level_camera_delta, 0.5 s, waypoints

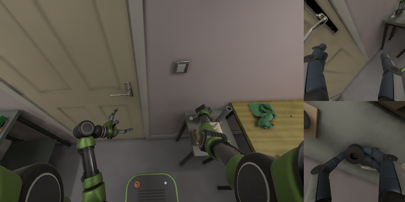R 432 978 503, 9 99 6, -84 11 -53, 42, tips 0 -31 145, 12 28 147, -12 29 147. L -176 696 344, 38 54 75, 64 43 -64, 126, tips 0 75 145, 12 -74 147, -12 -74 147. Base. Camera 999, 0 82 57, 100 0 0

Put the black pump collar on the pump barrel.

R500482500501500500483t500517495i500489497m500487497 L500500500 B500500500
